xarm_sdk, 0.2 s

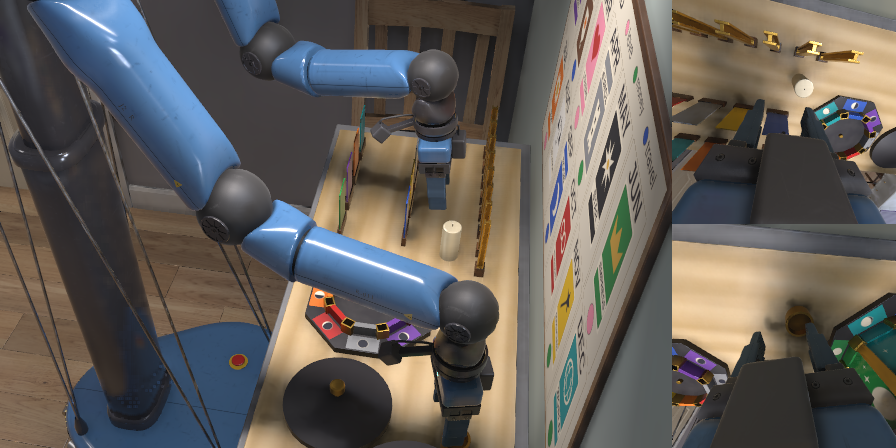R 587 -352 55, 0 0 -100, 25 -97 0, 60. L 534 30 134, 13 0 -99, 0 -100 0, 54. Base. Camera 544 -963 989, -13 71 -69, 98 18 0
right.set_servo_cartesian([586.6, -352.0, 54.5, 179.9, 0.2, 14.6])
right.set_gripper_position(543)
left.set_servo_cartesian([534.1, 30.2, 134.1, -179.8, -7.5, -0.2])
left.set_gripper_position(488)
base.move(0.0, 0.0, 0.0)

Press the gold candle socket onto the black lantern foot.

right.set_servo_cartesian([586.2, -351.7, 54.8, 179.9, 0.2, 14.6])
left.set_servo_cartesian([562.2, 5.8, 118.7, -180.1, -8.0, -0.2])
base.move(0.1, 0.0, 0.0)
